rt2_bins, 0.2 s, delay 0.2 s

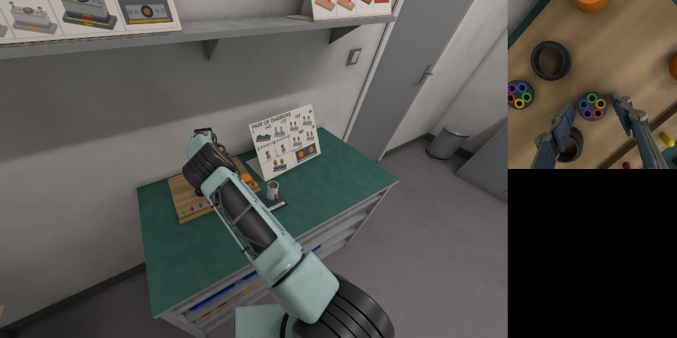R 665 279 36, 9 0 -100, -9 -100 -1, 60. Base. Camera 2 129 736, 72 -5 -69, -7 -100 0

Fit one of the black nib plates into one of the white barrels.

0 128 128 128 128 128 128 178 128 128 128
